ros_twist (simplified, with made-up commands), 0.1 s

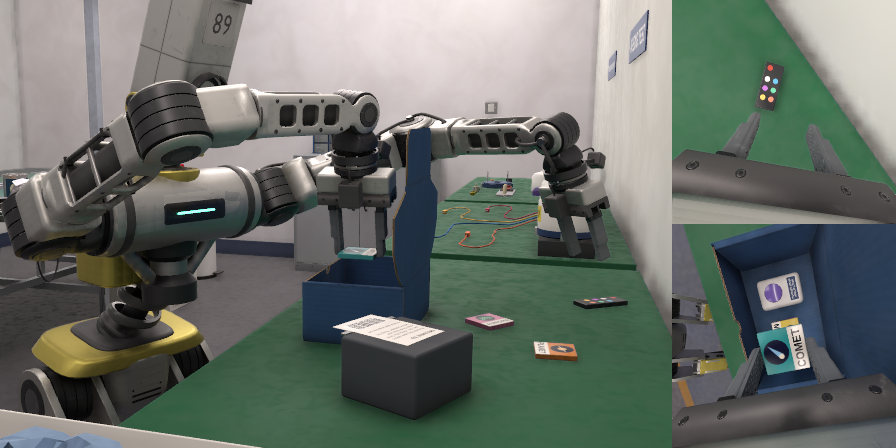R 335 138 134, -9 19 -98, 91 42 0, 55. L 551 483 108, 20 28 -94, 89 -45 6, 60. Base. Camera 1034 -714 332, -65 74 -15, 75 66 0

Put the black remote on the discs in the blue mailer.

right_twist: {linear: {x: 0.000, y: 0.000, z: 0.000}, angular: {x: 0.00, y: 0.00, z: 0.00}}
right_gripper: {position: 0.051}
left_twist: {linear: {x: 0.012, y: 0.164, z: -0.134}, angular: {x: 0.25, y: 0.07, z: -0.11}}
left_gripper: {position: 0.060}
cmd_vel: {linear: {x: 0.000, y: 0.000}, angular: {z: 0.00}}
